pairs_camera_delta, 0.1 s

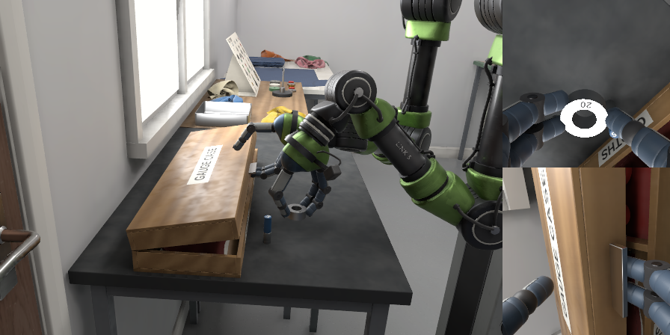R -6 -21 1002, -83 49 25, 55 79 27, 54, tips 0 -36 145, 12 35 147, -12 35 146. L 86 75 837, -9 87 48, -89 14 -43, 29, tips 0 24 145, 12 -23 147, -12 -23 147. Base. Camera 464, 3 -93 -36

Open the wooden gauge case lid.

R: position x=-6 y=-20 z=-7 rotation rx=-0.2 ry=+1.0 rz=-2.4 grip=-4 thumb thumb_x=+0 thumb_y=+0 thumb_z=+0 index index_x=+0 index_y=-4 index_z=-1 middle middle_x=+0 middle_y=-4 middle_z=-1 | L: position x=+0 y=+0 z=+0 grip=-15 thumb thumb_x=+0 thumb_y=-14 thumb_z=-5 index index_x=+0 index_y=+12 index_z=-4 middle middle_x=+0 middle_y=+12 middle_z=-4 | base forward=+0 left=+0 turn_left=+0.0
